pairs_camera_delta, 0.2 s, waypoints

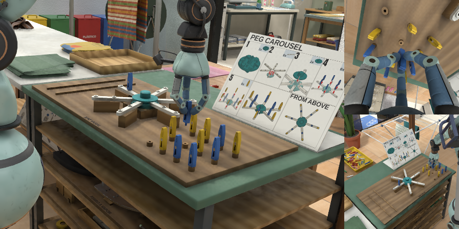R 40 -16 1103, -6 94 33, 79 -16 59, 11, tips 0 -11 145, 12 6 147, -14 7 146. Base. Camera 1302, 8 -94 -32

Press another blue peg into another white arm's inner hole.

position x=-8 y=-38 z=+31 rotation rx=-0.6 ry=+7.4 rz=+3.1 grip=-11 thumb thumb_x=+0 thumb_y=+7 thumb_z=-4 index index_x=-14 index_y=-5 index_z=-7 middle middle_x=+14 middle_y=-5 middle_z=-7
